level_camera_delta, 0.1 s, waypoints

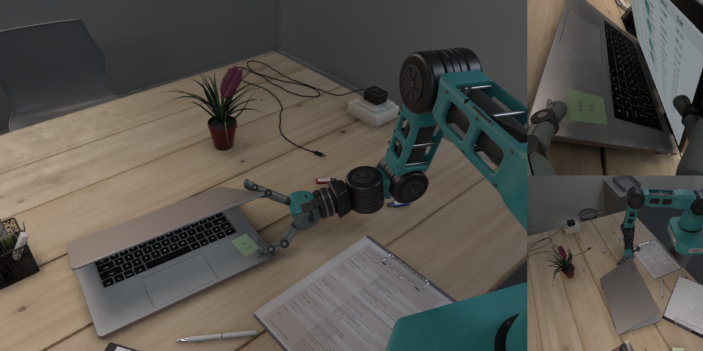R -6 618 614, -95 24 -19, -31 -69 66, 94, tips 0 -51 121, 19 84 110, 0 58 123, -19 81 113. Camera 676, 1 63 78, 100 -1 0

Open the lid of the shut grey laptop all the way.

R512503505505500500512t500480494i500504495m500522489r500503497
